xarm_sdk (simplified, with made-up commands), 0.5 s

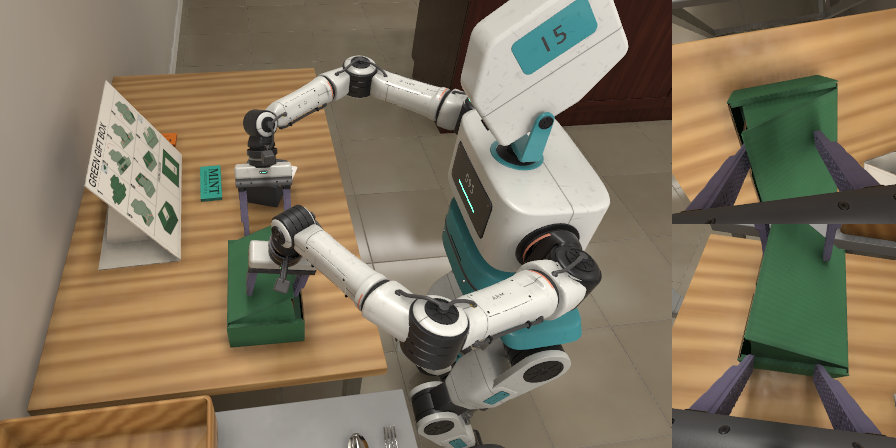R 556 -130 84, 1 49 -87, 100 -1 0, 85. L 552 60 110, 16 -24 -96, 99 -1 17, 86. Base. Camera 553 771 1018, -12 -69 -71, -99 14 4
right.set_servo_cartesian([555.9, -130.2, 84.0, 179.9, -29.2, 89.5])
right.set_gripper_position(562)
left.set_servo_cartesian([552.1, 60.3, 110.0, 169.8, 13.7, 86.9])
left.set_gripper_position(570)
base.move(0.0, 0.0, 0.0)

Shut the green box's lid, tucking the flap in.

right.set_servo_cartesian([555.7, -134.6, 83.6, 180.1, -28.0, 89.6])
right.set_gripper_position(560)
left.set_servo_cartesian([527.1, 60.6, 88.7, 179.5, 13.9, 89.3])
left.set_gripper_position(825)
base.move(0.1, 0.1, 0.0)
